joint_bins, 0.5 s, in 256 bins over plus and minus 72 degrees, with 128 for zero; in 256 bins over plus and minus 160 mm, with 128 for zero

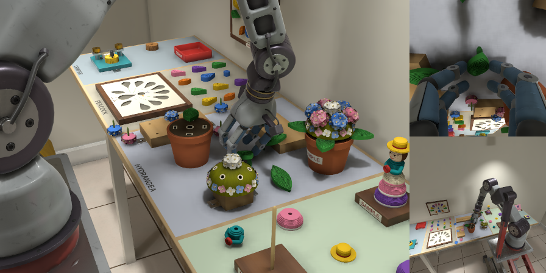R joints -21 49 108 42 28 156, 736 271 31, -9 31 -95, -99 -13 5, 33, tips 18 -23 147, 18 25 147, -18 23 146, -18 -23 146. Torso joints 449. Base. Camera 304 -577 585, 33 81 -48, 92 -39 -4

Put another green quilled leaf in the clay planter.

125 119 134 117 122 97 31 128 130 128 128 126 128 128 126 128 128 131 128 128 128 128 128
